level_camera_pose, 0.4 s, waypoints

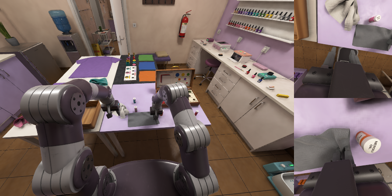R 72 709 472, 0 100 1, 100 0 7, 15. L -221 552 401, 0 99 13, 100 -1 7, 45. Base. Camera 1523, 0 71 71, 100 0 0
R518677368500600501600500507015 L445638350500599513600499507045 B500500500

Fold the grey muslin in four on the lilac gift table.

R518678368500600501600500507008 L445638350500599513600499507046
